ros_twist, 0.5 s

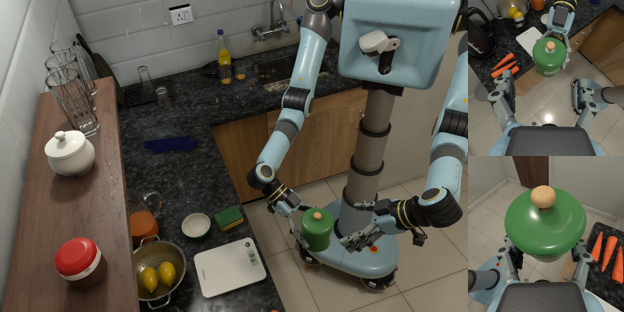R 630 -34 1070, 19 82 -54, 97 -23 0, 82. L 635 53 1170, 3 -73 -68, -100 -4 0, 104. Camera 1215 117 1976, -60 -40 -69, -47 88 -10

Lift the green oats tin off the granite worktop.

right_twist: {linear: {x: 0.012, y: 0.022, z: 0.002}, angular: {x: 0.00, y: 0.00, z: 0.08}}
right_gripper: {position: 0.073}
left_twist: {linear: {x: 0.000, y: -0.006, z: 0.005}, angular: {x: -0.01, y: 0.00, z: -0.06}}
left_gripper: {position: 0.104}
